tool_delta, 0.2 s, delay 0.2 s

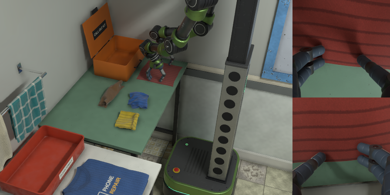R 141 1383 2226, -1 100 5, -94 -2 34, 52, tips 0 -35 145, 12 35 147, -12 34 147. L 72 1382 2024, -3 100 1, 94 3 -34, 53, tips 0 35 145, 12 -35 146, -12 -35 147. Base. Camera 1401, 1 60 80, 100 -1 0

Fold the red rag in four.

R500499503500500500504t500497501i500500500m500500500 L500501503500500500501t500501500i500500500m500500500 B500500500
